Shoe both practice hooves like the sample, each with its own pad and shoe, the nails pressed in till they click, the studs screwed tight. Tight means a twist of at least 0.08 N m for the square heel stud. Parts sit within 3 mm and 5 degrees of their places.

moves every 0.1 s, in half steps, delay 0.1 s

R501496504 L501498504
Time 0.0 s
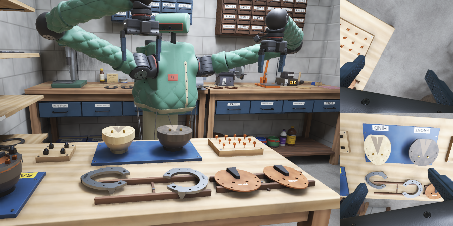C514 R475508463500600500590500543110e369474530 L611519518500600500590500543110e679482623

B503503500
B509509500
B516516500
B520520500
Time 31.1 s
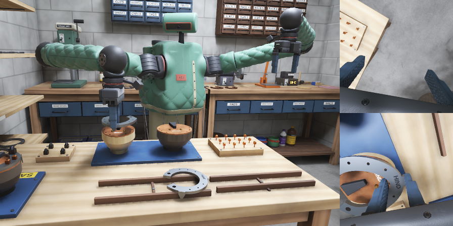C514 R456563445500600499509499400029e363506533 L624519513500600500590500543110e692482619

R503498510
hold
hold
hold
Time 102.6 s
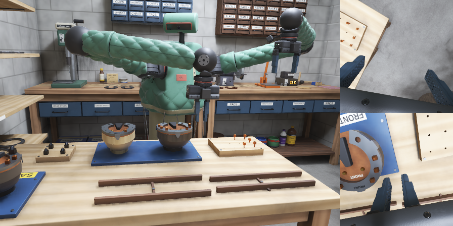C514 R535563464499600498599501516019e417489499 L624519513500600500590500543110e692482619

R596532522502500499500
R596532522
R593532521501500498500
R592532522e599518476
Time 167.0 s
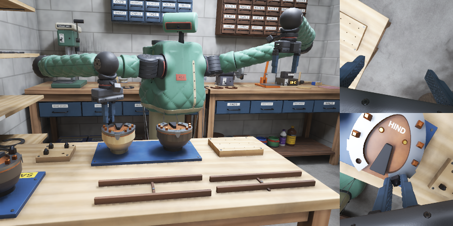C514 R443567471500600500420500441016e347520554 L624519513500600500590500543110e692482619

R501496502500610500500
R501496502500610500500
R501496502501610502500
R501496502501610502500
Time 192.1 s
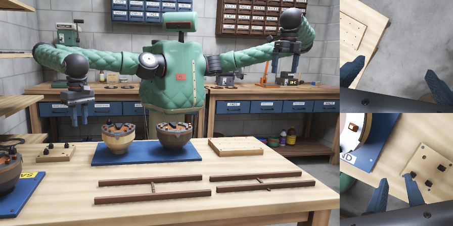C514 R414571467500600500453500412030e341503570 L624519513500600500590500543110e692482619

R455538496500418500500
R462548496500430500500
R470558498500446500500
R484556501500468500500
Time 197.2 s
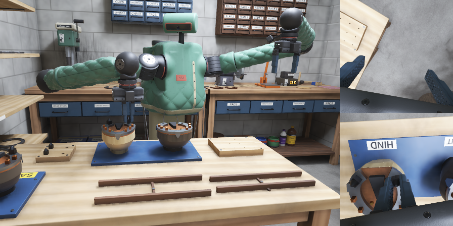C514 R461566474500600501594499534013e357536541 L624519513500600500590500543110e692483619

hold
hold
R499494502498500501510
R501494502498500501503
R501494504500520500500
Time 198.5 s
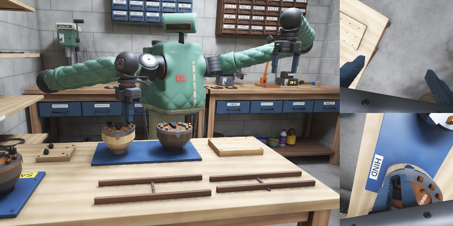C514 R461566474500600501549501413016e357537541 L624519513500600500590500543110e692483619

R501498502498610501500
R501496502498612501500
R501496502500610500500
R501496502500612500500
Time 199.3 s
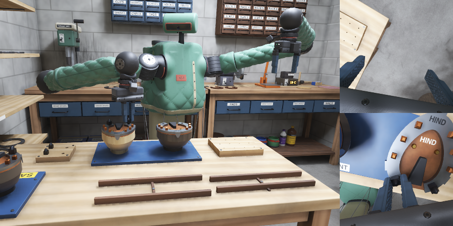C514 R461566474500600500409500458016e357537541 L624519513500600500590500543110e692483619

R501496504500612500500
R501498502500610500500
R501498502500612500500
R501498502501610502500
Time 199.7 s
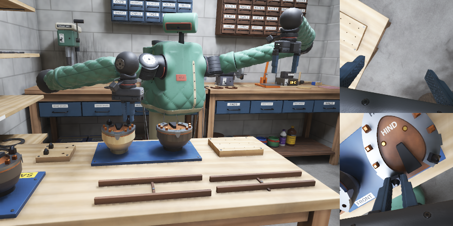C514 R461566474501600500404501528016e357536541 L624519513500600500590500543110e692483619

R501496502501612502500
R501496502500600500500
R501496502498586501500
R501496502498558501500
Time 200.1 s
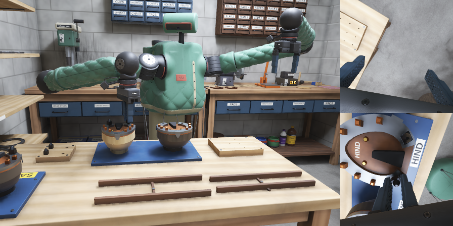C514 R461566474500600500458500591016e357537541 L624519513500600500590500543110e692483619

R501496502500526500500
hold
hold
R501496502500500500512
hold
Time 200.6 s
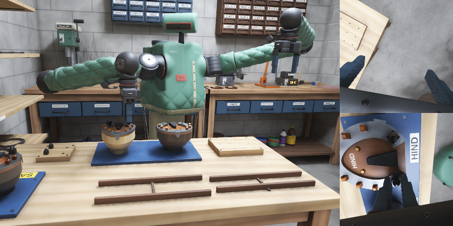C514 R461566474500600500469500595016e357537541 L624519513500600500590500543110e692483619

hold
hold
R501498504498492501500
R501498504498462501500
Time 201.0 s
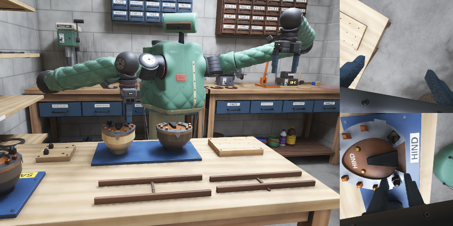C514 R461566474500600500467500594028e357537541 L624519513500600500590500543110e692483619

R501496504500430500500
R501496504500408500500
R501496502500396500500
R501496502500392500500
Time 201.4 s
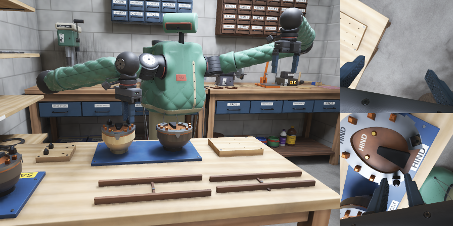C514 R461566474500600500418500557028e357537541 L624519513500600500590500543110e692483619

R501496502500390500500
R501498504500390500500
R501498504500390500500
R501496504499392498500
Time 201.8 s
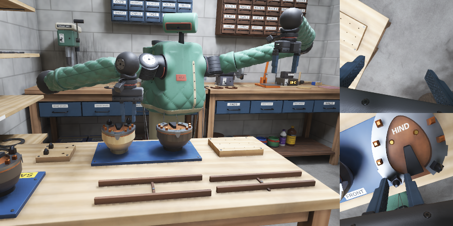C514 R461567474500600500402500479028e357537541 L624519513500600500590500543110e692483619

R501496502499390498500e508502491
R499496502500392500500
R501496502500390500500
R501498502500390500500
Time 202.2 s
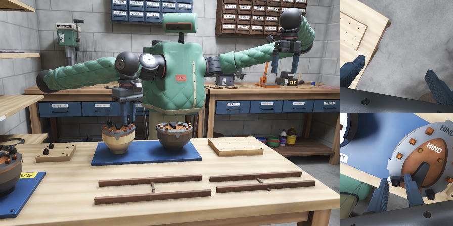C514 R461566474500600501440501420028e357536541 L624519513500600500590500543110e692483619

R501498502500390500500
R501496504500390500500
R501496504499394498500
R501496502499394498500
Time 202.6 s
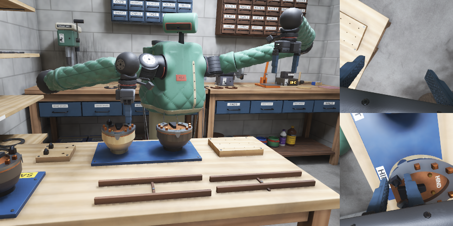C514 R462567474500600501528501404028e357537541 L624519513500600500590500543110e692483619

R499496502498390501500
R501496502498392501500
R501496504500390500500
R501498504500392500500
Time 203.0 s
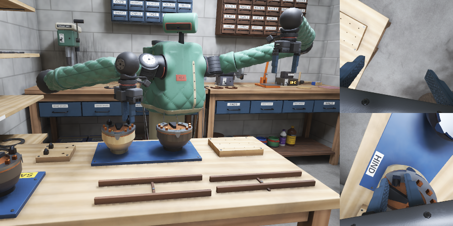C514 R461566474500600500589500455028e357537541 L624519513500600500590500543110e692483619

R501498502500394500500
R501496502500408500500
R501496502500430500500
R499496504500454500500
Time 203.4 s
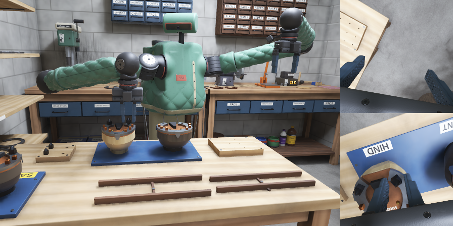C514 R461567474500600500598500521028e357537541 L624519513500600500590500543110e692483619

R499496504500476500487
R501496502500490500500
hold
hold
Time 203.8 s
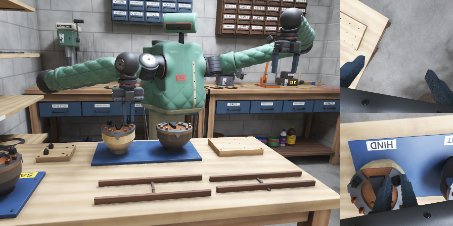C514 R461567474500600500595500532016e357537541 L624519513500600500590500543110e692483619

R501496502498506501500
R501496504498536501500
R501496504500572500500
R501496504500594500500e506504492
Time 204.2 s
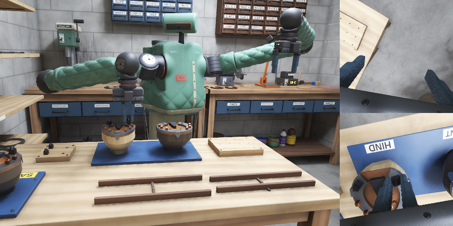C514 R461567474500600500600500505016e357537541 L624519513500600500590500543110e692483619

R501496502500604500500
R501496502500608500500
R501498504500610500500
R501498504500612500500
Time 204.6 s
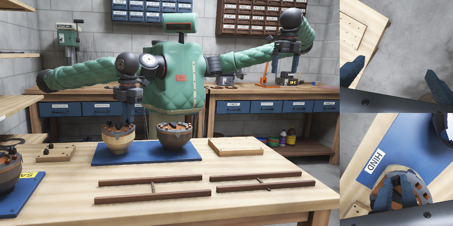C514 R461567474500600500573500432016e357536541 L624519513500600500590500543110e692483619

R501498502500610500500
R501496502500610500500
R501496502500610500500
R501496502500612500500
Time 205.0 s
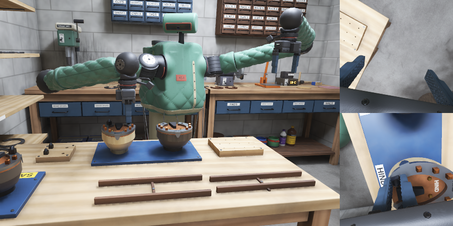C514 R461567474500600501499501400016e357537541 L624519513500600500590500543110e692483619

R501496502498610501500
R501496502498612501500
R501496502500610500500
R501496502500608500500
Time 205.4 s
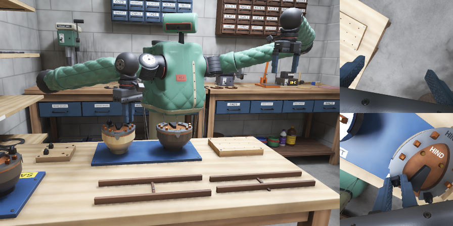C514 R461567474501600500426501432016e357537541 L624519513500600500590500543110e692483619

R501498502500612500500
R501498502500610500500
R501496504501610502500
R501496504501612502500
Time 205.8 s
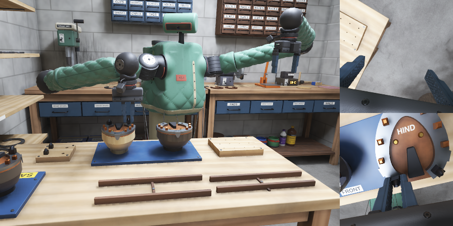C514 R461567474500600500400500510016e357537541 L624519513500600500590500543110e692483619

R501496502500608500500
R501496502498608501500e508506491
R501496504498606501500
R501496504500592500500
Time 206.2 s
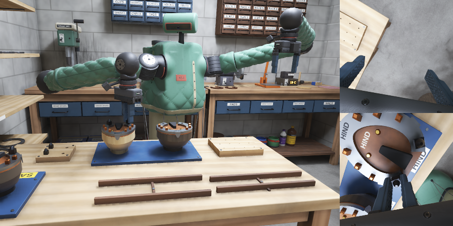C514 R461567474500600500431500572016e357537541 L624519513500600500590500543110e692483619

R501498502500572500500
R501498502500542500500
R501498502500514500500
hold
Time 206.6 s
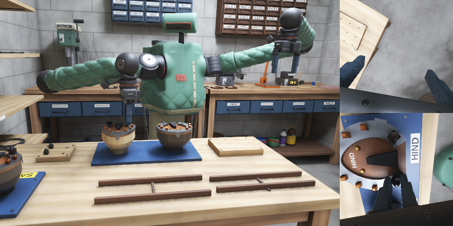C514 R461567474500600500468500595016e357537541 L624519513500600500590500543110e692483619

hold
R501496502500500500512
hold
hold
hold
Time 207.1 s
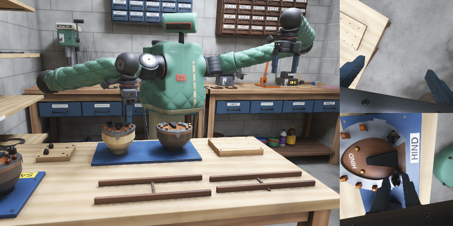C514 R461567474500600500468500595028e357537541 L624519513500600500590500543110e692483619

hold
hold
R501496504500480500500
R501496504500444500500
R501498502499416498500
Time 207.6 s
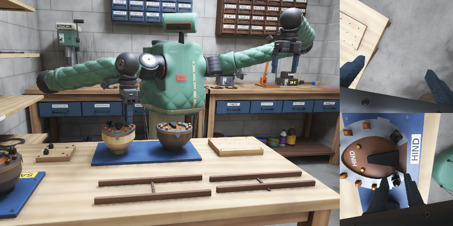C514 R461567474500600500451500587028e357537541 L624519513500600500590500543110e692483619

R501498502499402498500
R501496504498394501500
R501496504498392501500
R501496502500392500500
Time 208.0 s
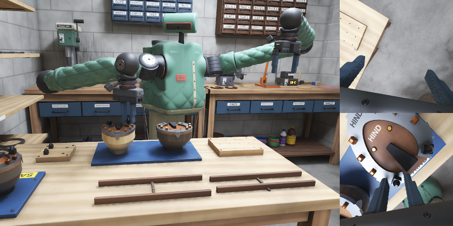C514 R461567474500600500404500528028e357537541 L624519513500600500590500543110e692483619

R501496502500392500500
R501496504500392500500
R499496504500392500500
R501496502500390500500
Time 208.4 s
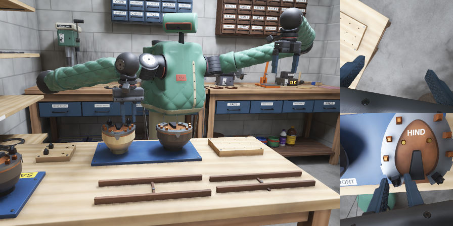C514 R461567474500600500414500449028e357537541 L624519513500600500590500543110e692483619

R501496502500392500500
R501498502500390500500e506504492
R501496502499390498500
R501496504499392498500
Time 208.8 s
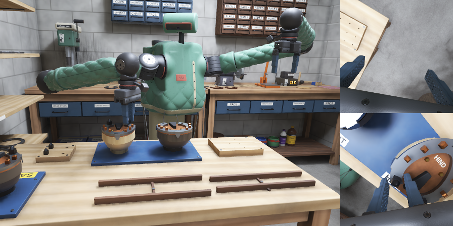C514 R461567474500600501478501402028e357536541 L624519513500600500590500543110e692483619

R499496504500392500500
R499496502500390500500
R501496502500390500500
R501496502500392500500
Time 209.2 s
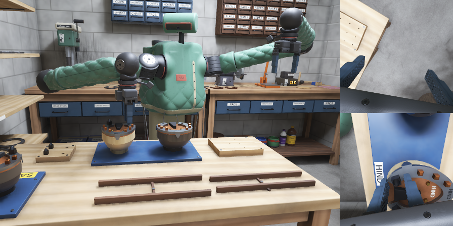C514 R461567474500600501556501417028e357536541 L624519513500600500590500543110e692483619

R501496502500394500500
R501496502500390500500
R501498504500390500500
R501498504499400498500
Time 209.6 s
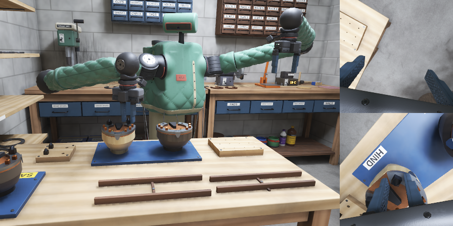C514 R461567474499600500599501483028e357537541 L624519513500600500590500543110e692483619

R501496502499416498500
R501496502498442501500
R501496504498464501500
R501496504500484500488
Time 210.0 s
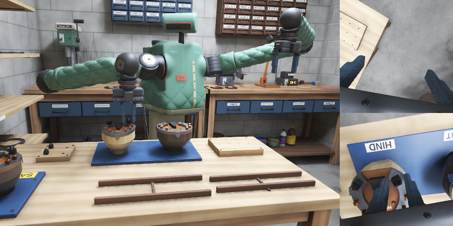C514 R461567474500600500596500529028e357536541 L624519513500600500590500543110e692483619

hold
hold
R501496502500500500500
R501496502500518500500
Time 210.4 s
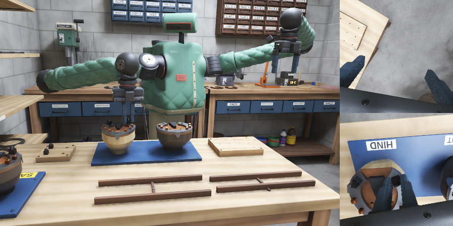C514 R461567474500600500595500532016e357536541 L624519513500600500590500543110e692483619

R501496502500554500500
R501496502500584500500
R499498502500602500500
R499498504501608502497
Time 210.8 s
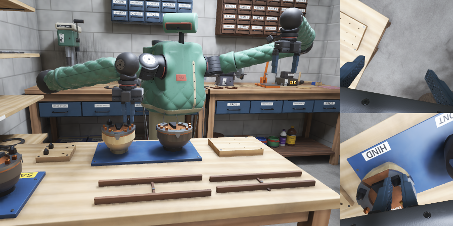C514 R461567474500600500597500476016e357537541 L624519513500600500590500543110e692483619

R501496504501610502509
R501496504500612500500
R501496502498610501500e506504492
R501498502498612501500
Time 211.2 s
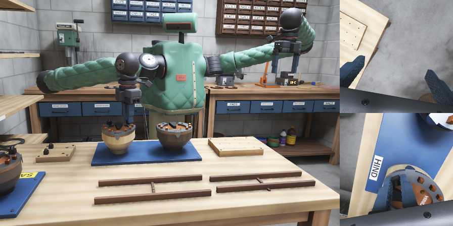C514 R461567474500600500549500413016e357537541 L624519513500600500590500543110e692483619

R501496502500610500500
R501496502500610500500
R501498502500610500500
R501498502500612500500
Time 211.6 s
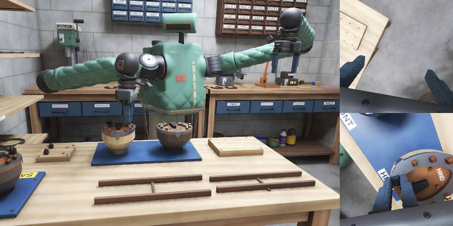C514 R461567474500600501468501405016e357537541 L624519513500600500590500543110e692483619

R501496502498610501500
R501496502498608501500
R501496502500608500500
R501496502500610500500
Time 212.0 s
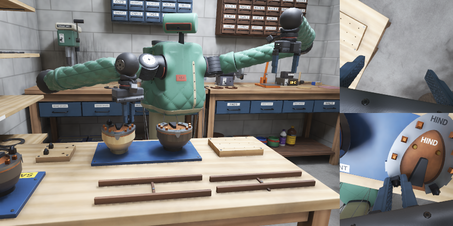C514 R461567474501600500409501458016e357537541 L624519513500600500590500543110e692483619

R501496502501612502500
R501496504500610500500
R501498504500612500500
R501498504500612500500
